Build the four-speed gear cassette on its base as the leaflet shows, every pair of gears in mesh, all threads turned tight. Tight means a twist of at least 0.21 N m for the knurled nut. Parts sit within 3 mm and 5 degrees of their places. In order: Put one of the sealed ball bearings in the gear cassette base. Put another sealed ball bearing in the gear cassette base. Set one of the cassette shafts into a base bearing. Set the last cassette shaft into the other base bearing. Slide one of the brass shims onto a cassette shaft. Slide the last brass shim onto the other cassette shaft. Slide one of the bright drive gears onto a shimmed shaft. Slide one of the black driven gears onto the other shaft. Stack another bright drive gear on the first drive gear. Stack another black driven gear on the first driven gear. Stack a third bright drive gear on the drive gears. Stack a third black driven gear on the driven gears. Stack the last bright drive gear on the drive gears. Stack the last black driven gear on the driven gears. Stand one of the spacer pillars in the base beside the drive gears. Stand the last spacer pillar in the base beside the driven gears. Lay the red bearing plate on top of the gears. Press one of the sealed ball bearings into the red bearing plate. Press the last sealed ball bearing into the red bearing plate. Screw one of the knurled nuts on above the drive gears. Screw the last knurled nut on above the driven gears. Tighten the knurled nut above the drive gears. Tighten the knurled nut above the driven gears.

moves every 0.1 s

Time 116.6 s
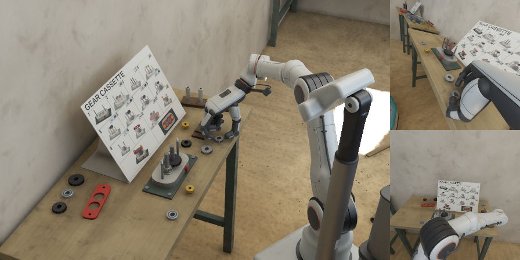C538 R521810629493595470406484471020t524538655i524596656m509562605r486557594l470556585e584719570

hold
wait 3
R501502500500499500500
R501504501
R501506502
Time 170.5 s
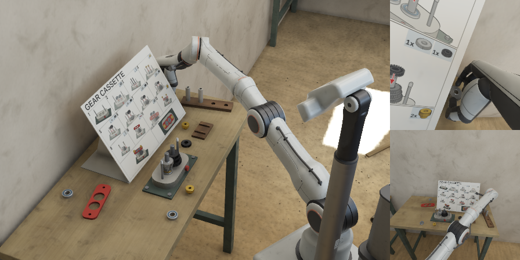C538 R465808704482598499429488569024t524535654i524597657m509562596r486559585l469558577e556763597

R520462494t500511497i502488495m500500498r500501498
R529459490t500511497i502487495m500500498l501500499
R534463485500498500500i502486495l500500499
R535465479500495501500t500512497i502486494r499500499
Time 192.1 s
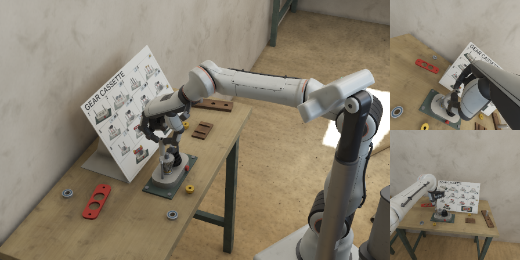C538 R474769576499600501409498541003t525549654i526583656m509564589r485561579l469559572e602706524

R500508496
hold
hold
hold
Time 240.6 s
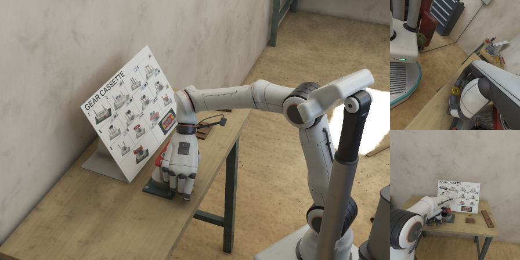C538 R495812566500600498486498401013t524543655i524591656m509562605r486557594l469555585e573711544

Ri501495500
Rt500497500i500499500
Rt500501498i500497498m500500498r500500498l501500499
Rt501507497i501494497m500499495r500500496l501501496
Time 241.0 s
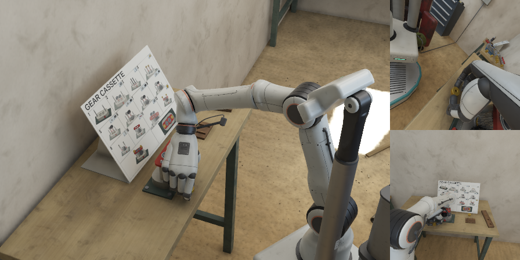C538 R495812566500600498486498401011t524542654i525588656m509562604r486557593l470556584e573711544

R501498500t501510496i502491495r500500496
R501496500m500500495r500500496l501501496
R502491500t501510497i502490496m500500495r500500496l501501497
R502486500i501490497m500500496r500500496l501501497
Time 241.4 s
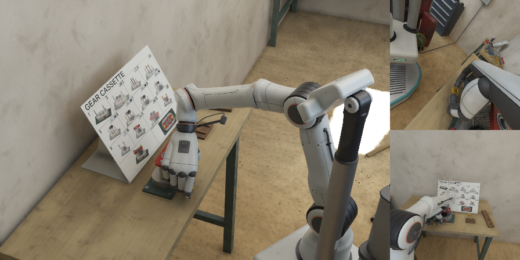C538 R495809566500600498486498401009t525544654i526587655m509561597r486557587l470557579e573711544

R501476500500501500500m500500496r499501496l500501497
R501468500500503499500m500500496r499501496l500500497
R499467500500508500500m500500496r500501496l500501497
R497473501500514500500m500501497r500501496l500501497
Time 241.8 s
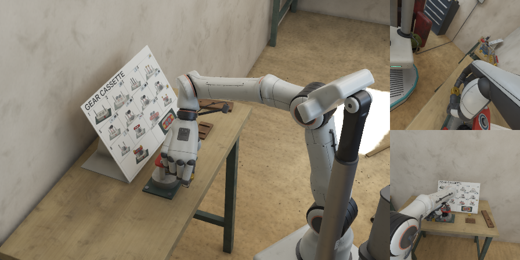C538 R494797566499600498477498403009t525544654i525587656m509561592r486558582l470558574e577709541

R493476503500517500500
R490477504500518500500m500502498r499502498l500501498
R488479504500517500500
R487480505500517500500
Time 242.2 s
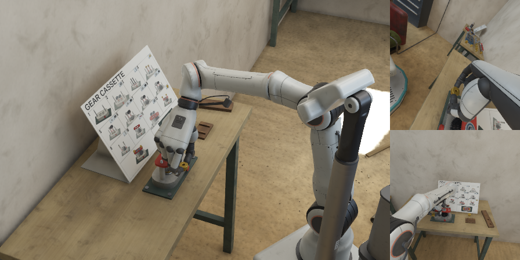C538 R489788568500600499452499412010t525544654i525587656m509564590r486560580l469560572e581708539

R485482506500517501500
R483483506501517501500
R481485507501518501500
R480487507500518501500
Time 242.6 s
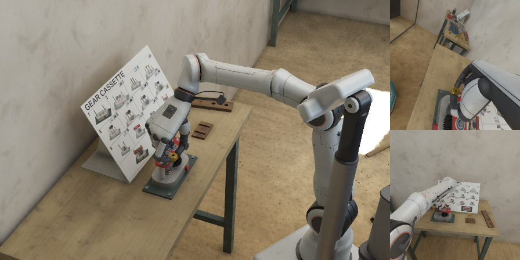C538 R481781571501600499430499429010t525544654i525587656m509564589r486560580l469560572e583708537

R481491507500516501500
R482495506501515502500
R486499505501512502500
R491502503501509501500
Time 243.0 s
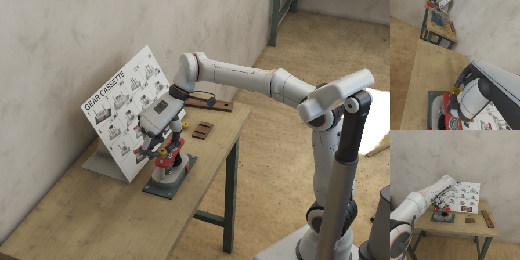C538 R474779574500600499417499444010t525544654i525587656m509564589r486560580l469560572e582708537

R496506502501505501500
R500508501501502501500
R501505500
hold
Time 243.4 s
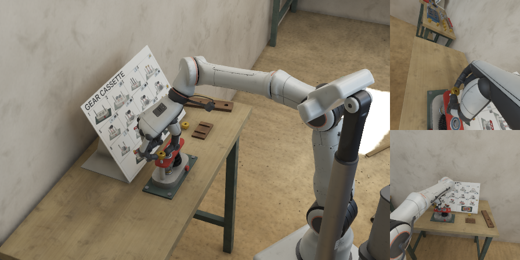C538 R473782574500600499415499447010t525544654i525587656m509564589r486560580l469560572e583708537

R501499500
hold
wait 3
R502501500501501501500
R503503500501501502500
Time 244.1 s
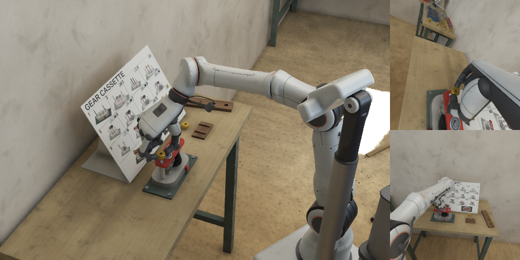C538 R473782574499600500415499447010t525544654i525587656m509564589r486560580l469560572e583707536

R503504500501500502500
R502504500501500502500
R501504500501500501500
R501503500
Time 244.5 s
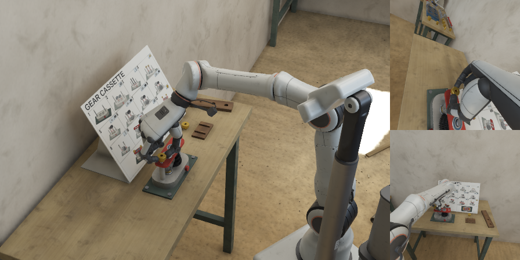C538 R473785574497600502415498448010t525544654i525587656m509564589r486560580l469560572e584707535

R501501500500505500500
R502500500500511500500
R502500500500518501500
R503500500500523501500
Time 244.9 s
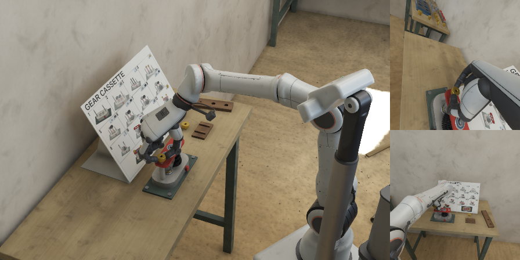C538 R473785574497600502408498462010t524544654i525587656m509564589r486560580l469560572e588706533

R503500500500525500500
R503500500501525500500
R503500500501525500500
R503500499501525500500
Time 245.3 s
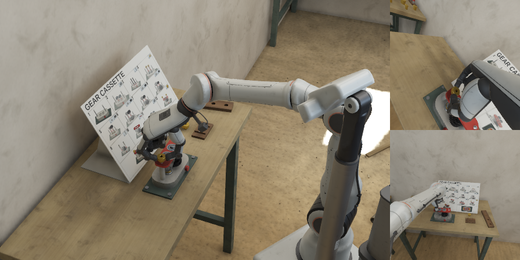C538 R474785575499600503400499499010t524544654i525587656m509564589r486560580l469560572e596705527

R503500499501525501500
R503500499501523501500
R503500499501519501500
R502500500501515500500
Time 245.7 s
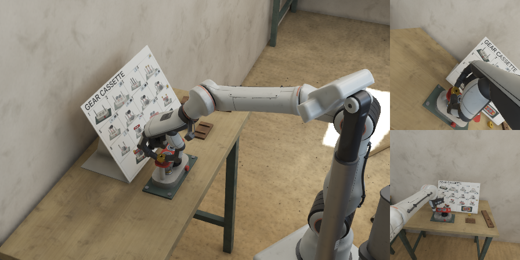C538 R474785575499600504405497532010t524545654i525588656m509564589r486560580l469560572e601705524

R502500500500509500500
hold
hold
hold
hold
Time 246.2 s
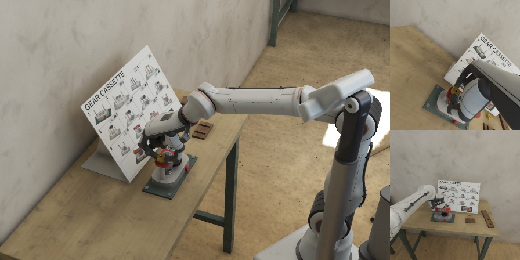C538 R474785575499600504408497540010t524545654i525588656m509564589r486560580l469560572e602705524

R502501500499500501500t500505498i501493497
R502501498497500501500t500501500i500499500
R498502490497500501500t500499500i500501500
R496502482t501498500i500501500
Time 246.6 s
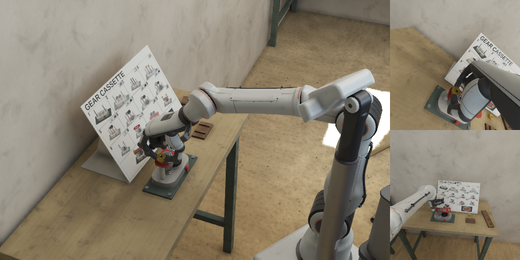C538 R474785574498600502408497540011t524544654i525589657m509564589r486560580l469560572e602705524

R507501483t501498500i500501500
R519499493t500498500i500503500m500499505r500498503l500499502
R514499507m500499508r500498509l501497507
R504499519m500500508
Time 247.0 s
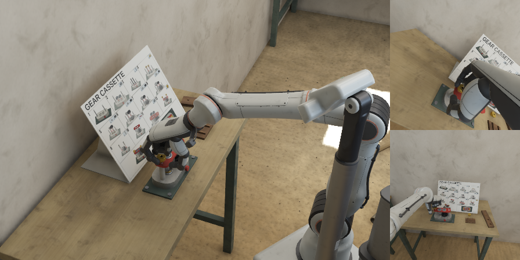C538 R477786568497600501408497539015t524542654i526594657m509562594r486558584l469558575e606706522

R509500523m500499506l501498505
R516500522i499495498r500500502
R497500519i500489497
R472501516i501488496
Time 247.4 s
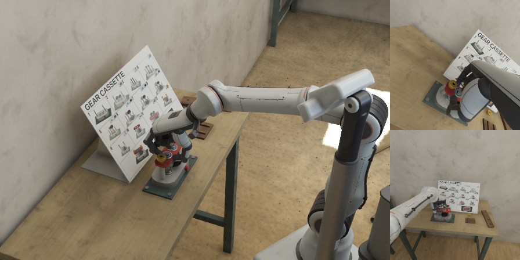C538 R478786578497600501408497540015t524541654i524593657m509561600r486558589l469556580e603706523

R475501502i500496499m500500501r500500501l501500501
R493500486t500500501i500501501m500500502r500500502l501500502
R493499480t505504500
R487500481t507506500l500500501
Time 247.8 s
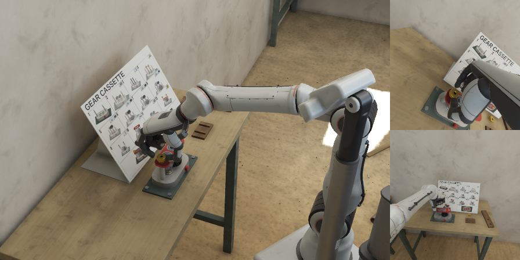C538 R472786576498600500408498539019t519536655i525591656m509561602r486558591l470556582e598705526

R506501482t507509499i500501500
R530500485t504510498
R527498499t500503499m500500501r500499501
R508498515t498499500m500500502r500499502l501500501
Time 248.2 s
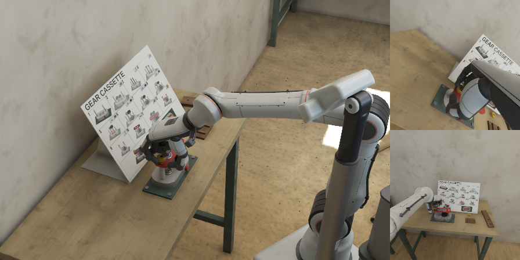C538 R476786569497600501408496540014t527544654i525595658m509561602r486558591l469556582e606706522

R509500522i499495498
R516500521t498498500i499493498
R496500518t499499500i500489497
R472501516i502488496
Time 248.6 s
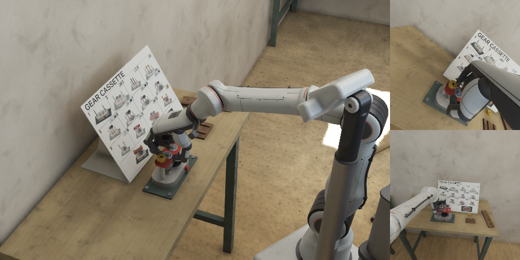C538 R478785578497600501408497540014t524542654i524593657m509561604r486557593l470556583e603706523

R475501502i500496498
R493500486i499501500m500500501l500500501
R493499480i500503501
R488500481t507506499
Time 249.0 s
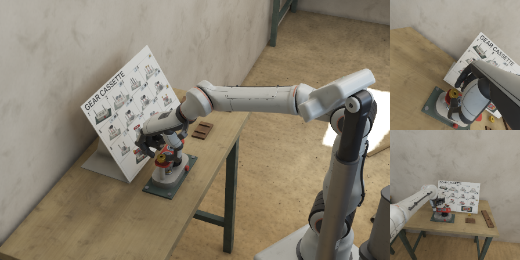C538 R471786575498600501408498539021t519534656i525591656m509561605r486557593l470556584e598705526

R506500482t508510498i500501501
R529499484t505511497
R526498499t500503499
R509499515t498498501
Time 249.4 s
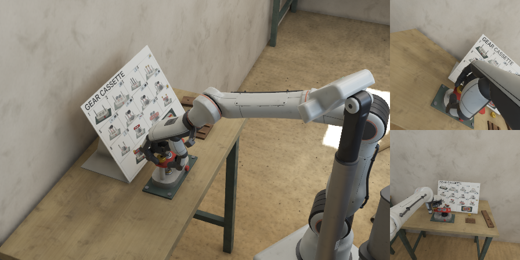C538 R476785569496600501408496540013t527544654i525595658m509561605r486557593l470556584e606706522

R510501522i499496498
R516500521i499494498
R496500519t499499500i500489497
R472501516i501488496
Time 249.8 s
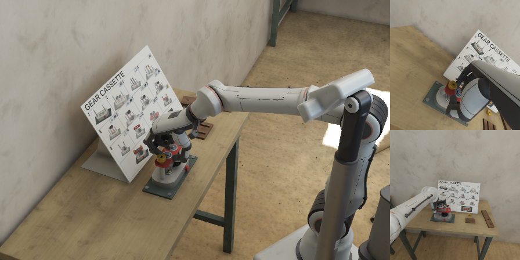C538 R477785578497600501408497540015t525541655i524593657m509561605r486557593l470556584e603706523

R476501502i500496498
R494500486i500501500
R493499480t505504499
R487500482t507506499i500502501
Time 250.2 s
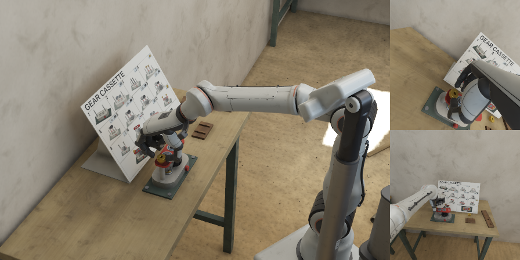C538 R472786576498600500408498539019t519536656i525590656m509561605r486557593l470556584e598705526

R507500483t507510498
R530500484t503511498
R526498499t500503499
R508499515t498498500r500500501
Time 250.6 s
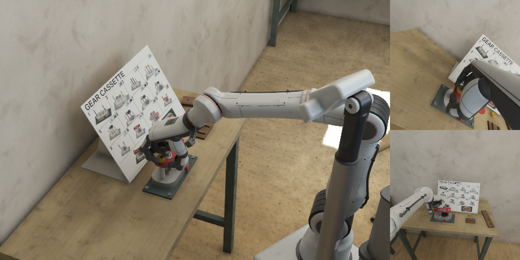C538 R476785569496600501408496539013t527544654i525595658m509561605r486557593l470556584e606706522

R509501522
R520501520i499494498
R518501510i499489497
R509501501i501487496
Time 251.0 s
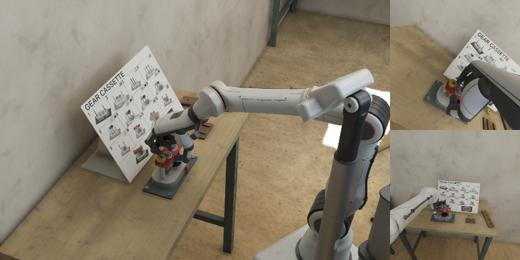C538 R481786577497600501408497540017t525541654i523598658m509561605r486557594l470556584e606706521

Ri501489496
Ri501490496
hold
hold
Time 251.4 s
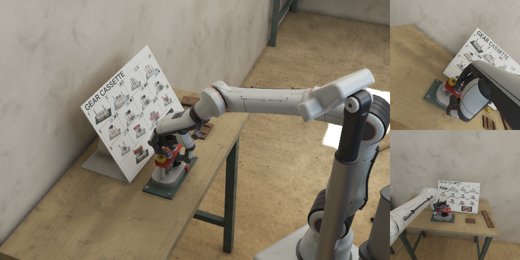C538 R482786577497600501409497540013t525542654i525591656m509561605r486557594l470556584e607706521

hold
R479498506
R461498512i500496498
R471499500
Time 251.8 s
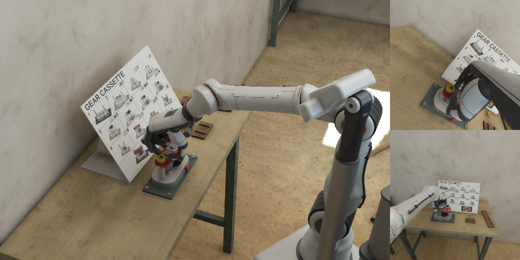C538 R476786579497600500409497540011t525542654i525587654m509561605r486557594l470556584e599705525

R493500485i499504501
R492500480i499505502
R487501482t506506500
R506500483t506509498
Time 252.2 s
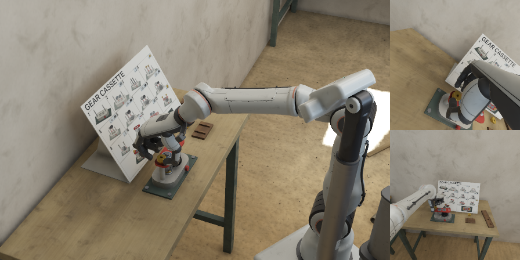C538 R470786574498600501408498540020t523534656i525591656m509561605r486557594l470556584e598705526

R530499485t503510498
R525498499t500502499
R508499515t498498500
R510500522
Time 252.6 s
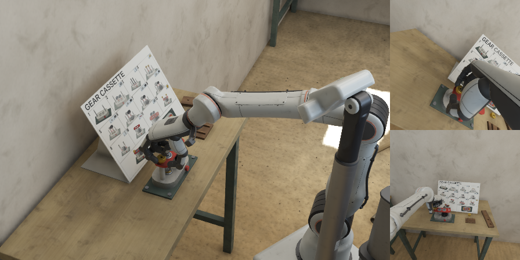C538 R476786570497600501408497539015t526543654i525597658m509561605r486557594l470556584e605706523

R516500521i500493498
R496501519i501488497
R472501516i502487496
R476501502i501496498
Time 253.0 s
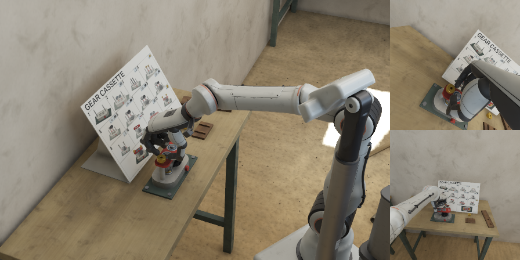C538 R473786579498600500408498540013t524541654i525589656m509561605r486557594l470556584e599705525

R493500486i500501500
R492499480t504504500i499503501
R487500481t506506500
R506500483t507509499
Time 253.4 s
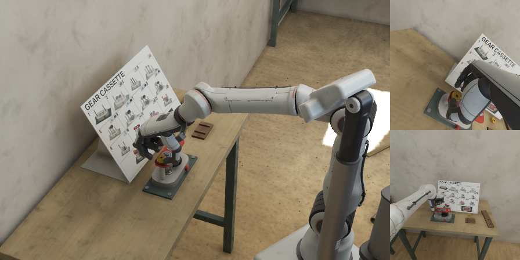C538 R470786574498600500408498539021t522534656i525591656m509561605r486557594l470556584e598705526

R530500485t504510498
R526498499t501503499
R509499514t498499500
R510501522t498498500
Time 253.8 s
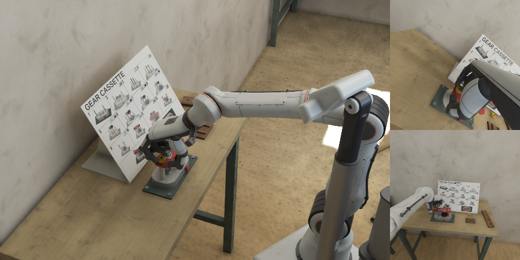C538 R476785570497600501408497539015t526543654i525597658m509561605r486557594l470556584e605706523

R516501521i500493498
R496501519t499499500i501488497
R472501516i502487496
R475500502i501495498
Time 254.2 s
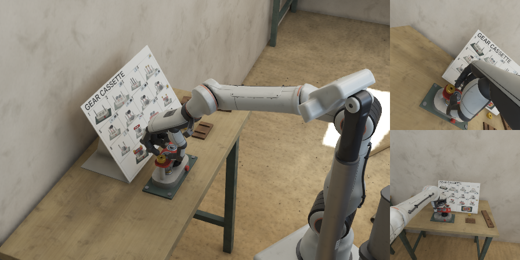C538 R473786579498600501408498540013t524541655i525589656m509561605r486557594l470556584e599705525

R493499486i499501501
R493499481t504505499i499503501
R488500481t508506499
R506500480t510509498
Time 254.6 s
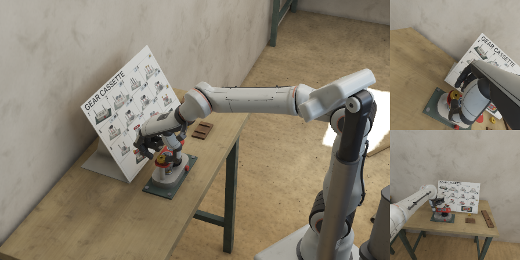C538 R470786574498600500408498539022t519533657i524591656m509561605r486557594l470556584e598705526

R527499482t509512497i500501500
R525498499t502504499
R509499515t498499500
R510500522i499495499
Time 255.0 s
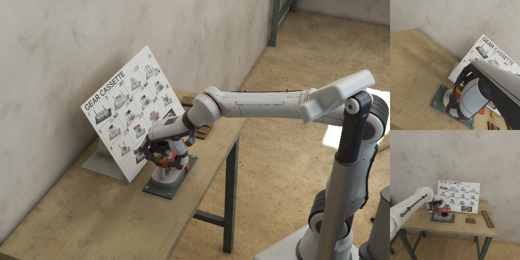C538 R476786570497600501408497539013t527544654i526594657m509561605r486557594l470556584e605706523

R516499523i499497500
R497500522t499499500i500490497
R473501518i501487496
R476501502i500495498
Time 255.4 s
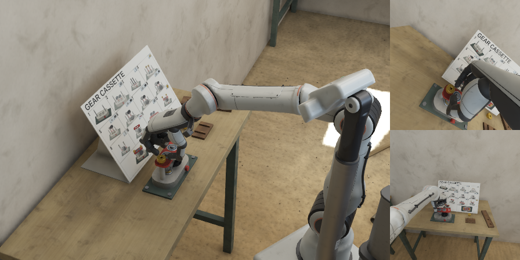C538 R473786580498600501408498539014t524541654i525591656m509561605r486557594l470556584e599705526

R494500485i500501500
R493499480
R487500481t507506500
R506499482t509509499
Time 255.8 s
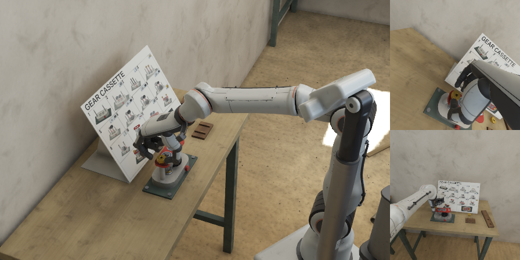C538 R471786574498600501408498539021t519534656i525591656m509561605r486557594l470556584e598705526

R528499483t507512497
R526498499t501504498
R509499515t498499500
R510500522t497497501
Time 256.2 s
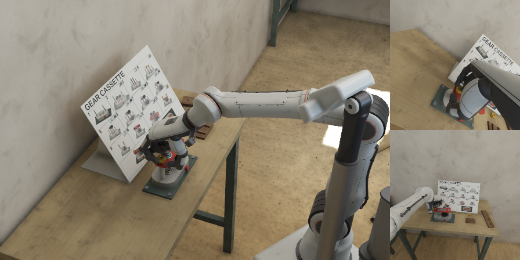C538 R476786570497600501408497539012t526544654i526594657m509561605r486557594l470556584e605706523

R519499522i499497500
R519500518i499493499
R511502506i500484496
Ri501485495
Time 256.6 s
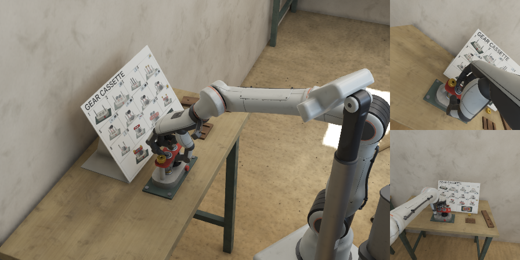C538 R481786577498600501408497539017t524541655i524598659m509561605r486557594l470556584e607706521

Ri501489496
R498499499i501491496
R480499506i501491496
R465499511i501492496
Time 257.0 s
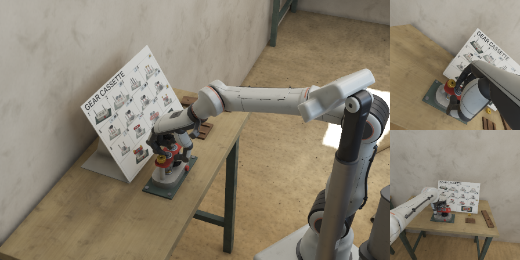C538 R478786578498600501409498540012t524541655i525587655m509561605r486557594l470556584e603706523

R474499500i500497498
R493500486i499504502
R492499480i499506503
R486500482t507506498i499506502
